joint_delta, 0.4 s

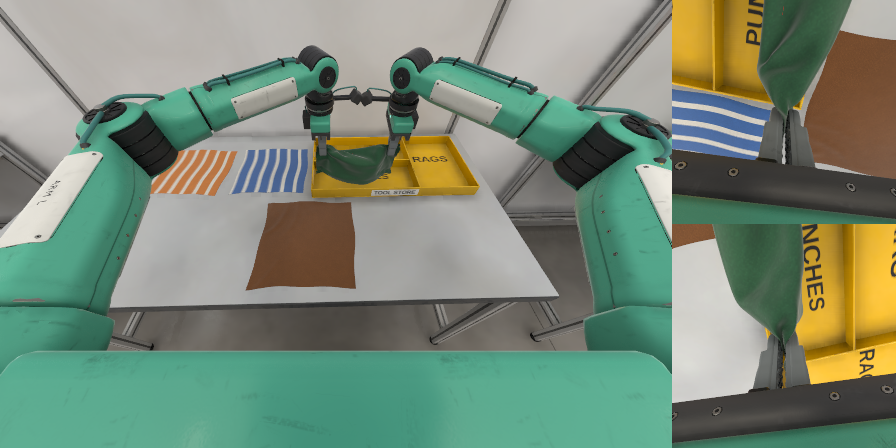R joints 92 29 -86 78 86 -91 -42, 711 -163 969, 10 0 -100, 100 1 10, 5. L joints 92 15 -86 72 86 -92 -32, 705 38 973, 9 -1 -100, -100 -2 -9, 4. Torso joints 574. Base. Head 0 52. Camera 132 -1 1357, 61 0 -79, 0 -100 0

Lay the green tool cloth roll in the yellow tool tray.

R498462508372481516410498 L501423503343477518419498 B500500500 E500500
